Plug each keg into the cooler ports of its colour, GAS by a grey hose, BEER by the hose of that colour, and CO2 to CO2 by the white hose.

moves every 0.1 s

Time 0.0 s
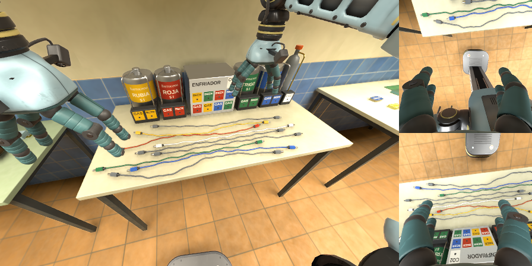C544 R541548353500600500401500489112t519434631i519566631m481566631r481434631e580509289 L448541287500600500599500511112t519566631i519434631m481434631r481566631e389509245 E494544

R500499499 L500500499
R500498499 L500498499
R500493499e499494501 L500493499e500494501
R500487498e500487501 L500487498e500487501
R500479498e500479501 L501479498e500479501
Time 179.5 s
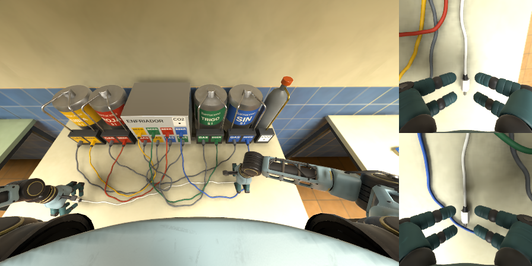C556 R546670295500600500498500600026t519479609i519521609m481521609r481479609e610586264 L359670272501600500489500401026t518521609i519479609m481479609r481521609e371548237 E500556

R501534498 L501532498
R501526498 L501524499
R501516498 L501515498
R501510499500500501500 L501510499
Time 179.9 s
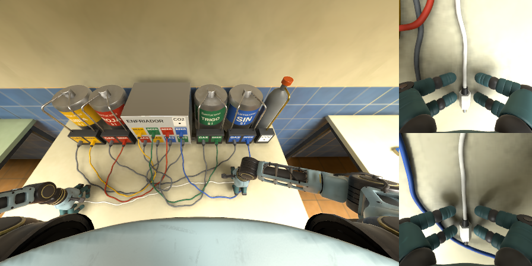C556 R546680295500600500499500600026t519479609i519521609m481521609r481479609e607590264 L359679272500600500488500401026t518521609i519479609m481479609r481521609e372556240 E500556

hold
R501504499
Rm500501501 Lt500501501
Rt500500501i500501501 Lr500501501
Rr500499501 Li500500501m500500501
Rt500504501i500496501m500496501r500504501 Lt500496501i500504501m500504501r500496501
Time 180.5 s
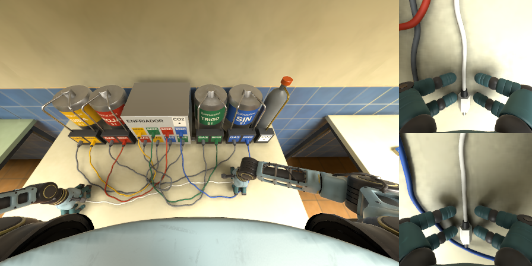C556 R546680295499600500499500600025t519479608i519521608m481521608r481479608e606590265 L358680272500600500488500401025t518521608i519479609m481479609r481521609e371556241 E500556

hold
Rt500504501 Lt500496500i500505500m500505500r500495500
Rt500504501i500496501m500496501r500504501 Lt500495500i500505500m500505500r500495500
Rt500504501i500496501m500496501r500504501 Li500505500m500505500r500495500
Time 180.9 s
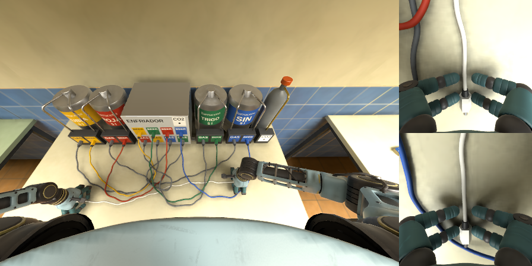C556 R546680295499600500499500600015t519485609i519516609m481517608r481483608e607590265 L358680272500600500488500401014t518515608i519485608m481483609r481516609e371556241 E500556

Rt500504501i500496501m500501501r500499501 Lt500496501i500504501m500499501r500501501
Rt500505500i500495500 Lt500496501i500504501
Rt500505500i500495500 Lt500496500i500504500
Rt500505501i500495501 Lt500495500i500505500
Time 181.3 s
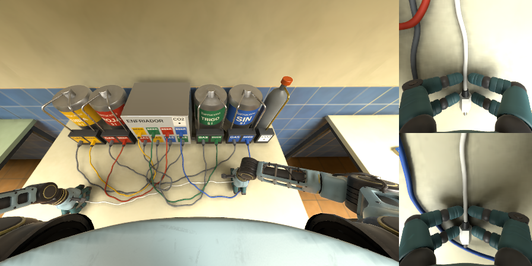C556 R546680295500600500499500600004t519490608i519511608m481517608r481483608e606590265 L359680272500600500488500401004t518510608i519489609m481483609r481516608e371556241 E500556

Rt500504501i500496501 Lt500496500
Rt500504501i500496501 Lt500496501i500504501
Rt500501499i500498499m500498500r500502500 Lt501500500i500501500m500501500r500499500
Rt500503497i500494496m500494497r500506497 Lt500498498i500504497m500505498r500495498
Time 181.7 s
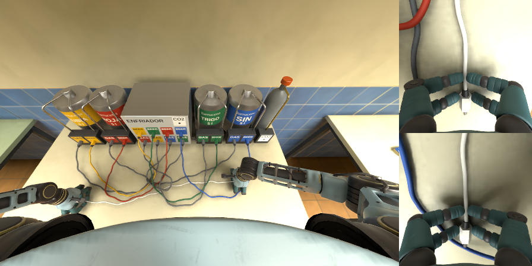C556 R546680295499600500499500600003t519491609i519510609m481517609r481483609e607590265 L358680272500600500488500401002t519508609i519490609m481483609r481517609e371556241 E500556

Rt500506495i500491493m500490494r500510494 L501503500t500495496i500508494m500509495r500491495
Ri500490493m500490494 Lt500494496i500510493m500510494r500490494
Rm500491495
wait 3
R500501500 L501500499
R499495500 L503492499
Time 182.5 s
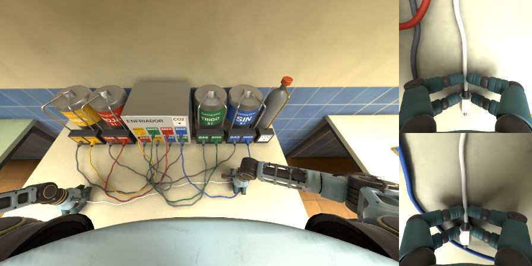C556 R546680295499600500499500600002t519491608i519510608m481516608r481485607e607590264 L359680272500600500488500401001t519508608i519490608m481485608r481515608e371556241 E500556

R497486500 L506481500
R496473501500499500500 L512465504500503500500
R498464504500496500500 L521455510500508500500
R505463515501489500500 L532455524500517500500
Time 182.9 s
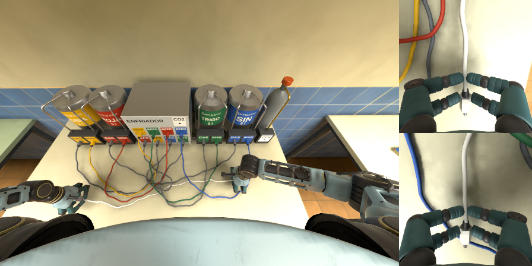C556 R545673295500600500498500600002t519491608i519510608m481516608r481485607e609588264 L362671273500600500485500401001t519508608i519490608m481485608r481515608e371549237 E500556

R514467527501483499500 L542462538500524500500
R519476535500477499500 L547468549500527501500
R521483536500475499500 L549471553500526501500
R521489533500473499500 L549472553501524500500
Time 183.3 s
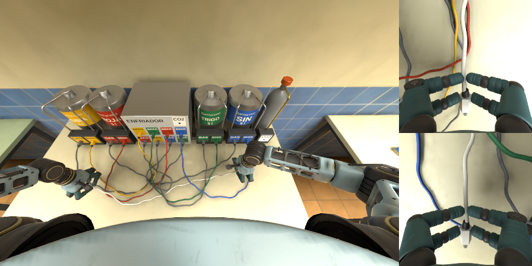C556 R549664304500600501478499598002t519491608i519510608m481516608r481485607e611582268 L375660286499600500461500408001t519508608i519490608m481485608r481515608e371547238 E500556

R520492530501473500500 L550472551501523500500
R520493527501473500500 L553472548501523500500
R520494525501474499500 L556472545501523500500
R521495523501474499500e502489507 L559474541501523500500
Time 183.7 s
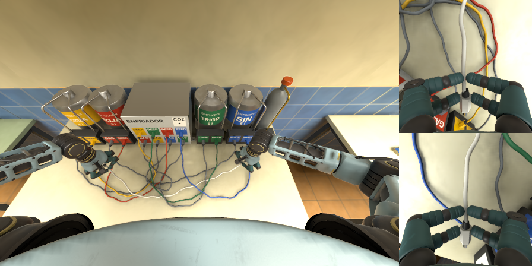C556 R556661316500600501445499583002t519491608i519510609m481516608r481485607e611579270 L394649305499600501434500425001t519508608i519490608m481485608r481515608e372554244 E500556

R523496522501474499500 L563475537501522500500
R525496519501473499500 L566477532501521500500e513529538
R527496517501473499500 L569477527501521500500e517527542
R530497514501473499500 L570479522500521500500
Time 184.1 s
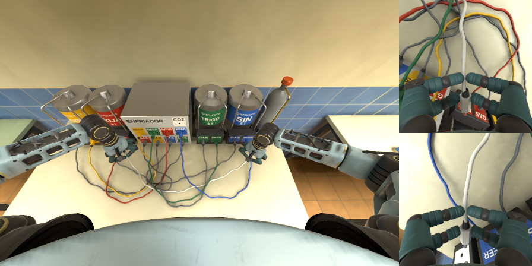C556 R564660323501600502421499562002t519491608i519510609m481515608r481485607e613575270 L416641317499600502417500444001t519508608i519491608m481485608r481515608e375564256 E500556

R532497513501473500500 L572480519501520500500
R534500511501473500500 L573481516501520500500
R536502511501473499500 L573481515501519500500
R537508511501473499500 L574482514500520500500
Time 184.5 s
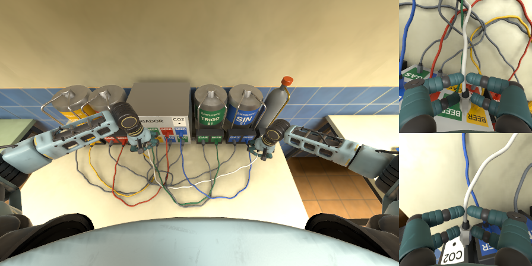C556 R574659327500600503407499537002t519491608i519510609m481515608r481485607e615572268 L438635323499600503407500463001t519508608i519491608m481485608r481515608e385572272 E500556

R539513511501474499500 L573483514500519500500
R537520510501477499500 L568489513501519500500
R533524508501482499500 L560494511501517500500
R524523506501487499500 L547500508501514500500
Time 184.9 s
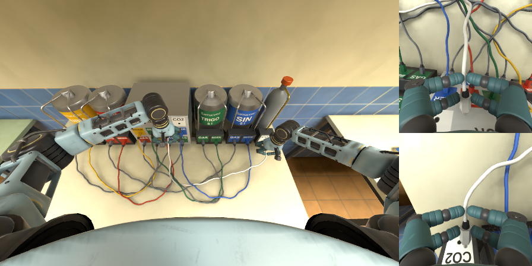C556 R588666332500600504400500506002t519491608i519510609m481515608r481485607e614572268 L465630329499600503401499488001t519508608i519491608m481485608r481515608e400577286 E500556

R516519503500492499500 L534503506501511500500
R508511501 L518503503e516499510
L507501501
hold
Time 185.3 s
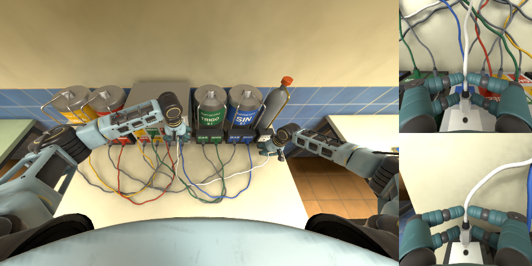C556 R592671333500600504400500499002t519491608i519510609m481515608r481485607e613575269 L474631331499600504400499498001t519508608i519491608m481485608r481515608e408578291 E500556

L499500498500500499500
R500499499500499500500
R500499499
hold
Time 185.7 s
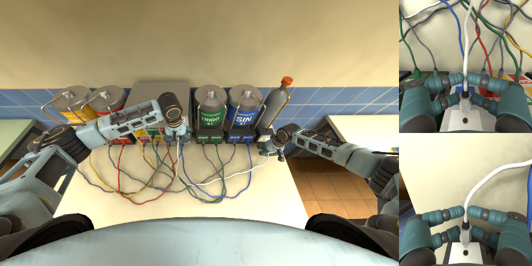C556 R593671333500600504400500499002t519491608i519510609m481515608r481485607e613575269 L474631331499600504400499498001t519508608i519491608m481485608r481515608e408578291 E500556

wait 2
L499499499
R499498499 L498499499
R498498499
L498500499
L498500499
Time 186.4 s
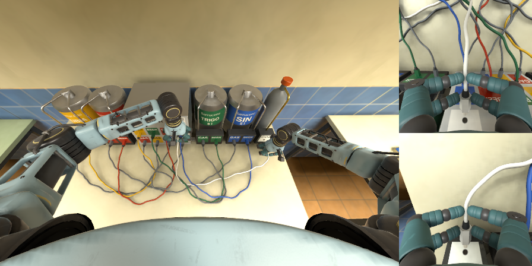C556 R592671333500600504400500499002t519491608i519510609m481515608r481485607e613575269 L474631331499600504400499498001t519508608i519491608m481485608r481515608e407578291 E500556

hold
hold
hold
R500500504500499500500 L500499504
R501500509500498500500 L500499508
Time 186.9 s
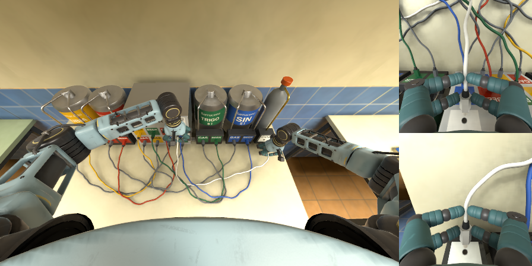C556 R592671333500600504400500498002t519491608i519510609m481515608r481485607e613575269 L474631331499600504400499498001t519508609i519491608m481485608r481515608e407578291 E500556

R501501512 L500499510
R500501511500498500500 L500499510
R500500509 L500499509
R500499508 L499499508
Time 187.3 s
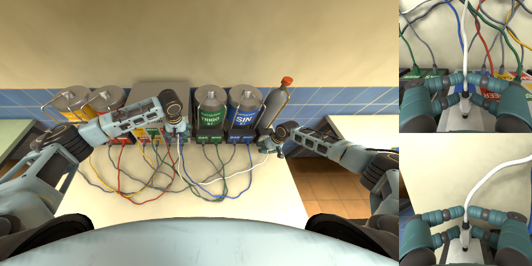C556 R593671337500600503400500496002t519491608i519510609m481515608r481485607e610576272 L474631335499600503400499498001t519508609i519491608m481485608r481515608e409577292 E500556

R500499508 L499499507
R499499508 L499499507
R498499508 L499499508
R499498508 L499500509
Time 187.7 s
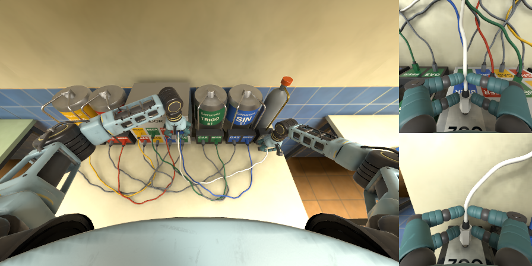C556 R593671340500600504400500496002t519491608i519510609m481515608r481485607e609577275 L474631338499600504400499498001t519508609i519491608m481485608r481515608e410577294 E500556

R499498509 L499500510
R499498509 L499500509
R499499506
R500499505
